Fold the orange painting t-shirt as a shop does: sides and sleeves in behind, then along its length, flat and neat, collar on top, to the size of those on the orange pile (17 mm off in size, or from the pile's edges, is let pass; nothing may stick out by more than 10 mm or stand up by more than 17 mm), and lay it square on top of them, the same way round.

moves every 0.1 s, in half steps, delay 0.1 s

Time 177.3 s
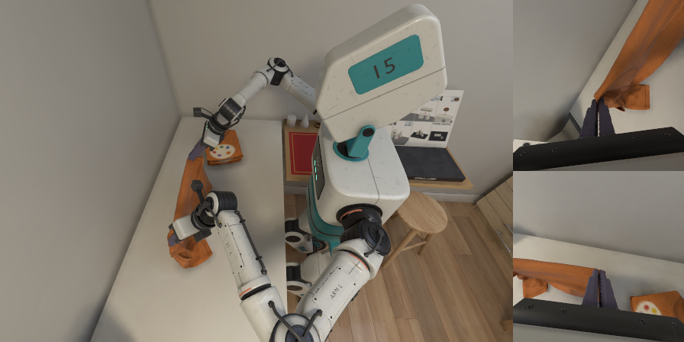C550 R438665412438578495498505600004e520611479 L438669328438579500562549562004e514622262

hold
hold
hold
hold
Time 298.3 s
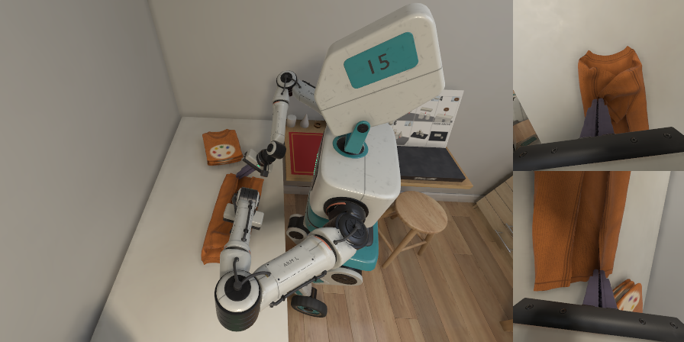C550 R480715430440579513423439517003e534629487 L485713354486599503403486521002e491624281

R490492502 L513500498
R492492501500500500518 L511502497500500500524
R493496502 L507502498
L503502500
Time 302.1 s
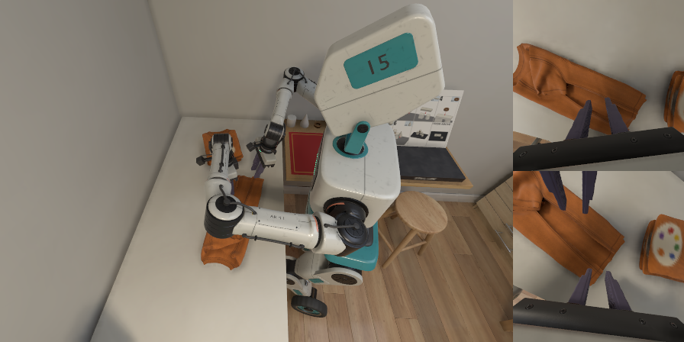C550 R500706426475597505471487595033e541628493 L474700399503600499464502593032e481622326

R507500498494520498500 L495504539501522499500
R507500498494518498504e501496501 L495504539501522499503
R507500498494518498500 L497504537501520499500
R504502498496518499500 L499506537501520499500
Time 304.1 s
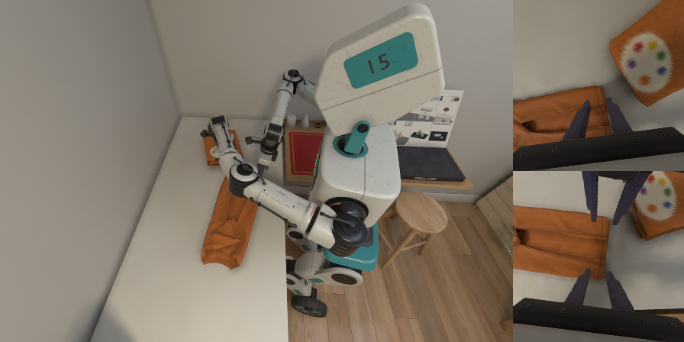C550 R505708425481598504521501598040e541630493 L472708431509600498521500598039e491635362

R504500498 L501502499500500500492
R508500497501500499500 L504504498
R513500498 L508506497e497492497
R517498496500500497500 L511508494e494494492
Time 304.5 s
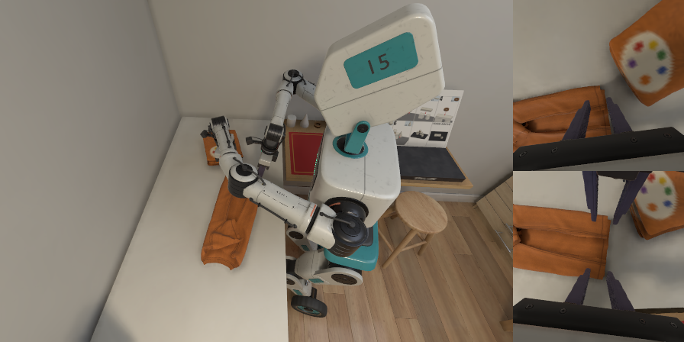C550 R506708425482598504521500598040e540630493 L472708431509600498521500598039e491635361

R520498496 L511510494
R521498495498500496500 L512516495
R524500494498500496500 L508518497
R524500494498500496500 L505518497
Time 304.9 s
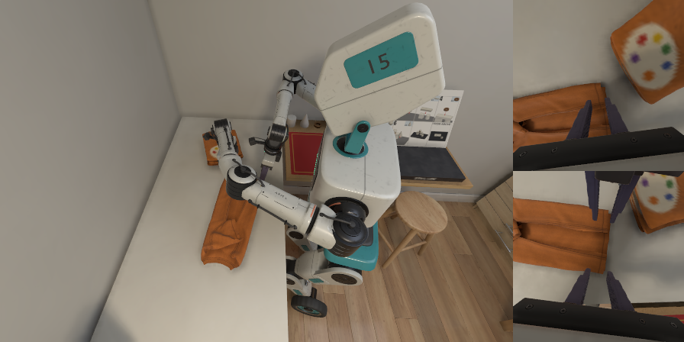C550 R510708424484599503521500598040e541630493 L475711430509600498521500598031e489635359

R524500494500500494500 L504520498
R522500496500500494500 L503522500
R520500496498500496500 L500520500
R515500498498500496500 L500518500
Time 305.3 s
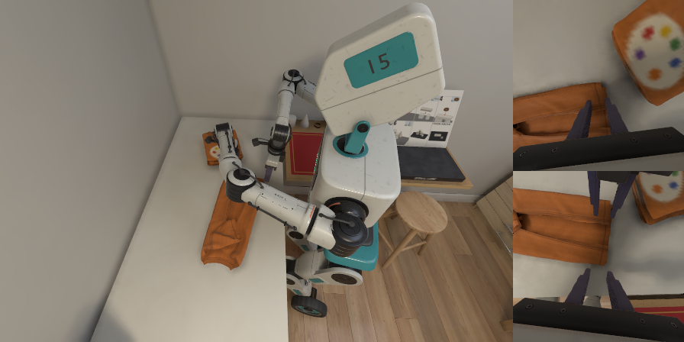C550 R515708423487599503521500598040e541630493 L476715430509600498521500598031e489638359

R511500497e498494496 L500514500
R507500498500500497500 L500510500500500500495
R504500498 L499506499
L498502496500500500490
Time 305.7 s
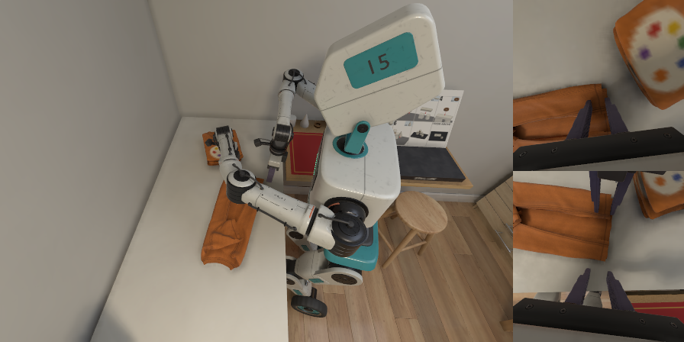C550 R518708422490599502521500598040e541630493 L476719429509600498521500598031e489640359

R500500500 L498500493
L500498494500500500495
L498500496
L498500496500500500495
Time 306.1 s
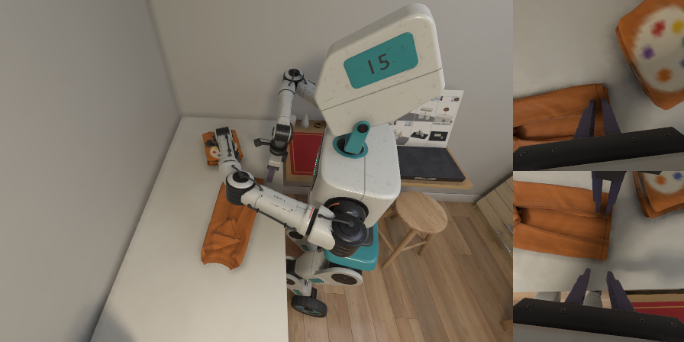C550 R518708422490599502521500598040e541630493 L475719428509600498521500598016e489640358

L500500494
L498500493500500500497
L498500493
hold
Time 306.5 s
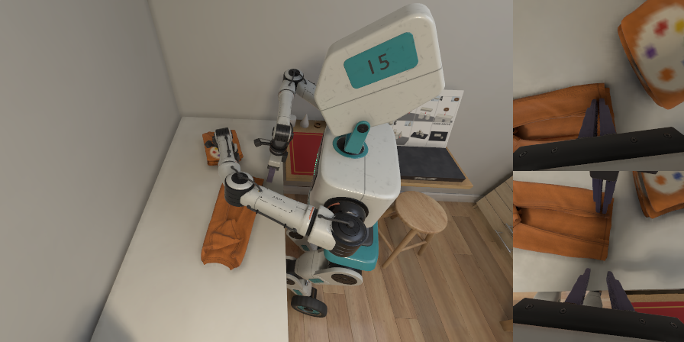C550 R518708422490599502521500598040e541630493 L475719427509600498521500598006e488640356

L500500497
L501500499500500500495
L500500500
L499500499
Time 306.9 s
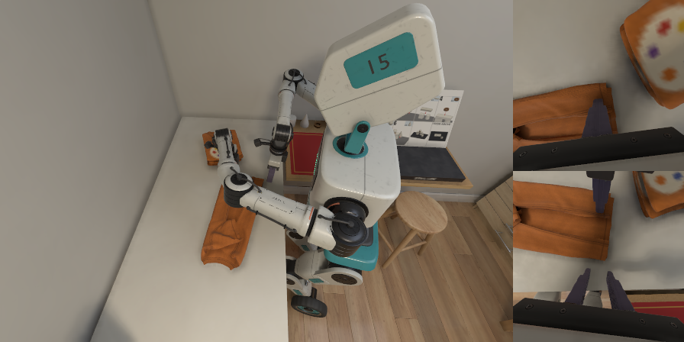C550 R518708422490599502521500598040e541630493 L475719426509600498521500598000e487639356

hold
hold
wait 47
L500498500
L500494500
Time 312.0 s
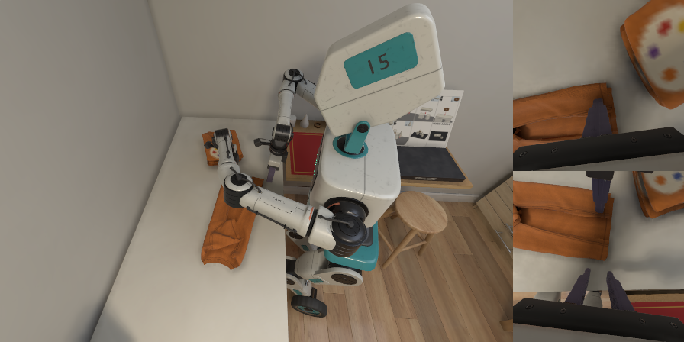C550 R518708422490599502521500598040e541630493 L475719426509600498521500598000e487640356

L501492501
L503492500
L504490501499500499500e500490503
L504492501500500497500e502492504
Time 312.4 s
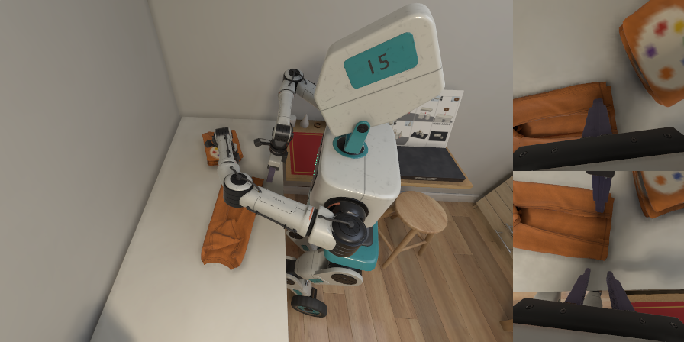C550 R518707422490599502521500598040e541629493 L475717426509600498521500598000e487638356

Re500500500 L507496501500500497500e502496504
L513498501500500497500
L516498500
L513498501499500499500
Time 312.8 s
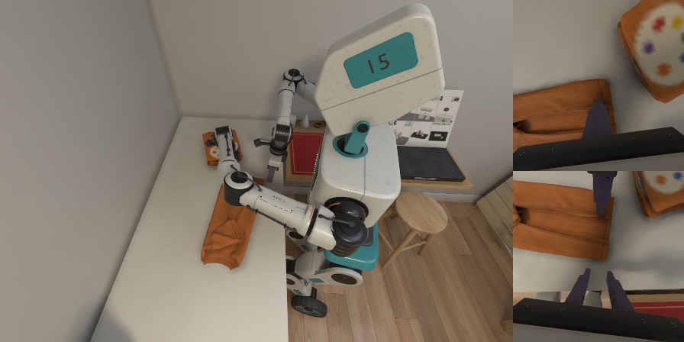C550 R518708422490599502521500598040e541630493 L478716427511599498521500598000e487638356

L513500501500500497500
L513502501500500497500
L510502498500500497500
L508502499
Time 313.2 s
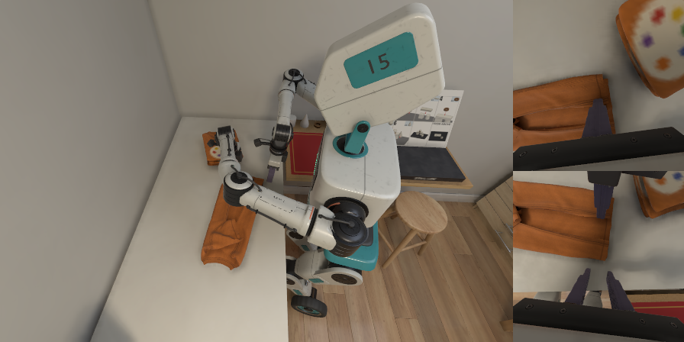C550 R518708422490599502521500598040e541629493 L480716427513599497521500598000e487638356

L506504500499500499500
hold
L501500499
hold
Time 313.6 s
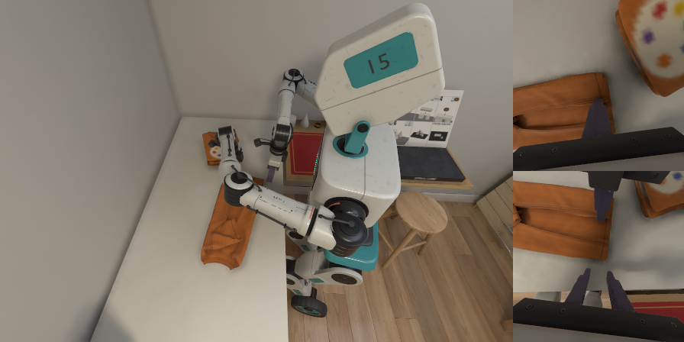C550 R518708422490599502521500598040e541629493 L481717427514599497521500598000e488638356

hold
L499498501500500500514
L498496506500500500526
L498492509500500503500
L498492509499500504529
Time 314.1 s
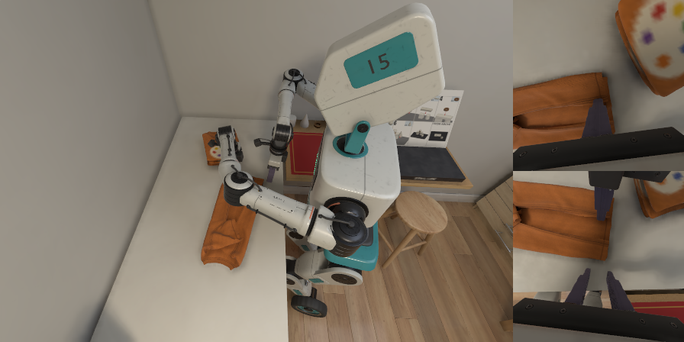C550 R518708422490599502521500598040e541629493 L481716427513599497521500598000e488638357

L496494510499500504500
L494496510499500504500
L492500512499500507500
L494504513499500507500
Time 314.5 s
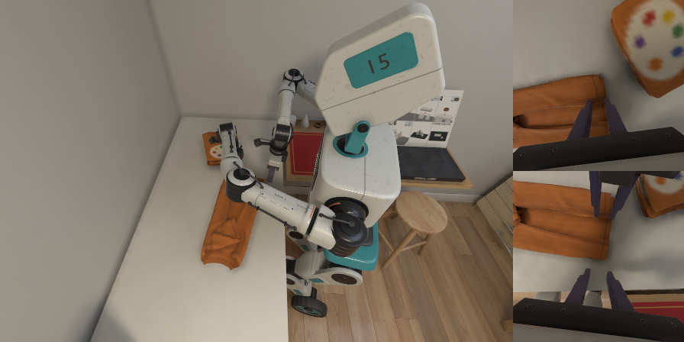C550 R518708422490599502521500598040e541629493 L480715429510599496521502598029e490637360

L495506509499500504500
L498510506
L499512501500500503500
L500512500
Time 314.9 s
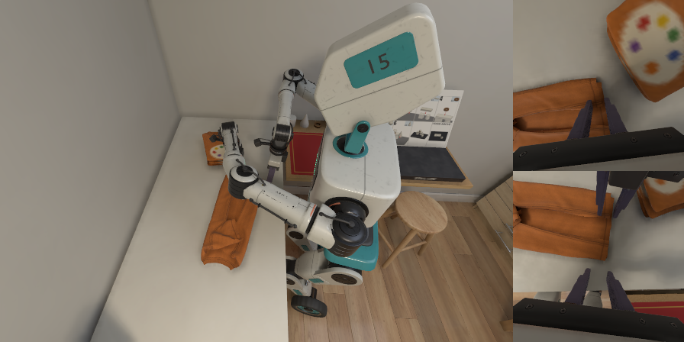C550 R518708422490599502521500598040e541629493 L479717431507600495521503598029e491638362

L500512500
L500510500500500500495
L500506497
L500502494500500500490
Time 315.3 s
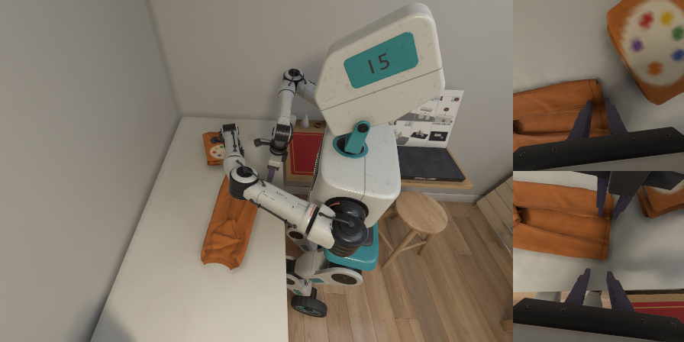C550 R518708422490599502521500598040e541629493 L479719431506600495521503598029e491639362

L498500493
L497500495500500500495
L498500496
L500500494500500500496
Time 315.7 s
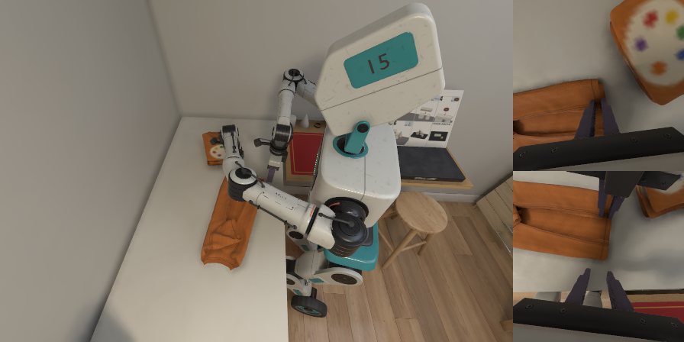C550 R518708422490599502521500598040e541629493 L479719430506600495521503598014e490639361

L500500494
L498500496500500500497
L498500496
L498500496
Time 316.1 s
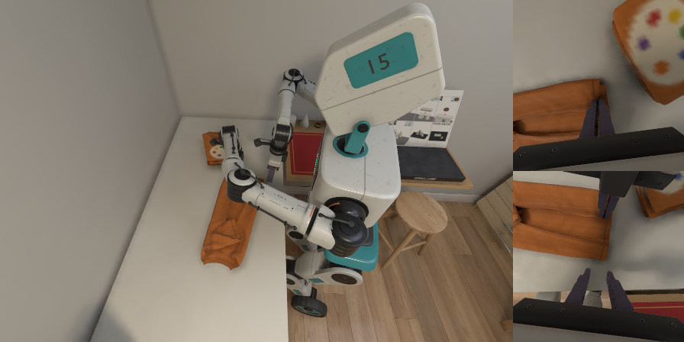C550 R518708422490599502521500598040e541629493 L478719429506600495521503598004e489639359

L500500497
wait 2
L500500500500500500495
hold
L499500499
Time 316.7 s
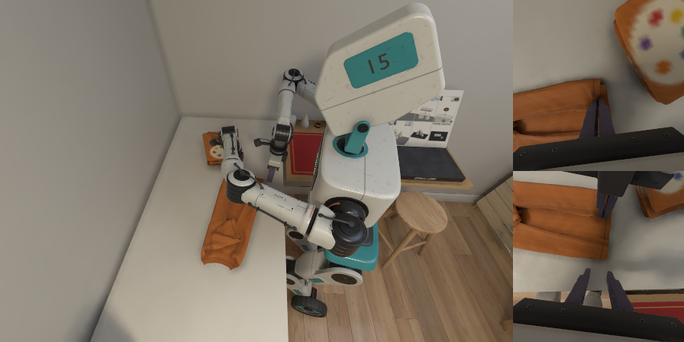C550 R518708422490599502521500598040e541629493 L478719428506600495521503598004e489639359

hold
hold
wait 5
L501496499501500499500
L503492500503500497500
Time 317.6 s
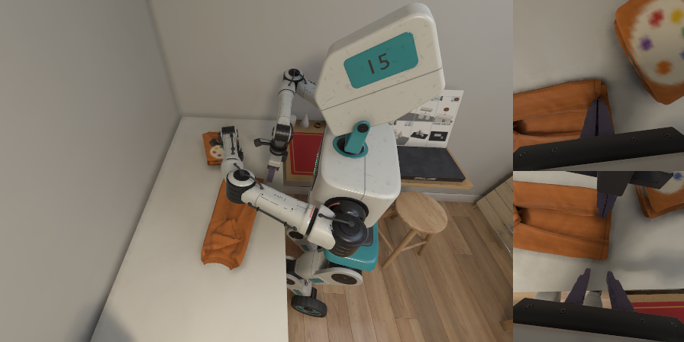C550 R518708422490599502521500598040e541629493 L478719428506600496521503598002e489638358

L501488501502500494500
Re500502500 L504488501502500494500e499490499
L509492502502500494500
L509494502501500496500
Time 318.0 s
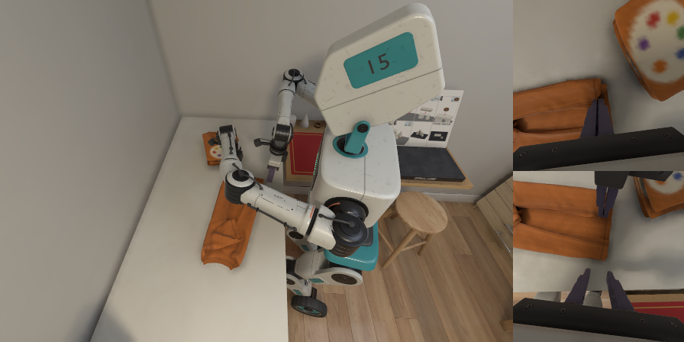C550 R518708422490599502521500598040e541630493 L480716428510599498521500598002e488637357

L511498502500500494500
L516500503498500493500
L516500500
L514502499500500497500
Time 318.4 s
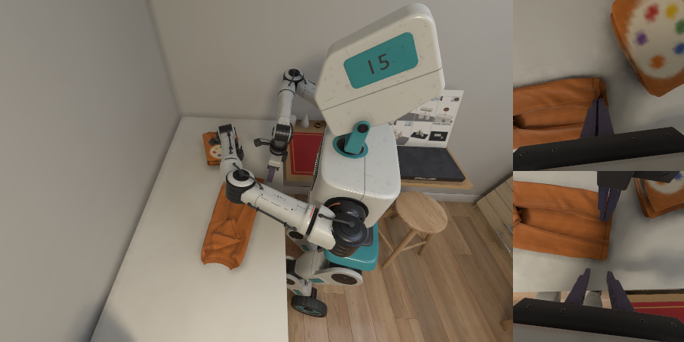C550 R518708422490599502521500598040e541630493 L482716429514599497521500598002e489638358

L511502499500500497500
L508504499
hold
L501502499
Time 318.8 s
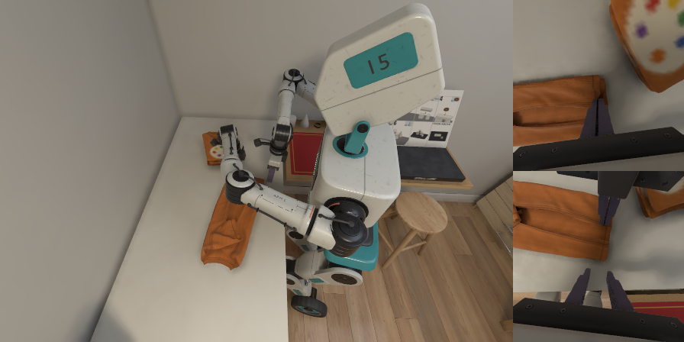C550 R518708422490599502521500598040e541630493 L484717429515599497521500598002e489638358

hold
hold
L500504500
R500500500500500500496 L500506500500500500510
L502506504
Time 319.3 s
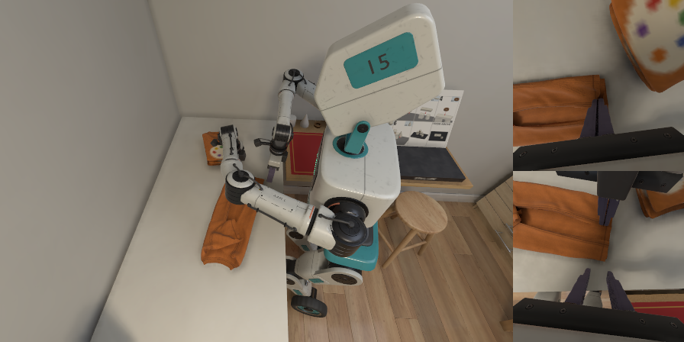C550 R518708422490599502521500598040e541630493 L484717428515599497521500598002e488639358

L502502510500500500520
L503500511
L503500511500500500513
L502500510
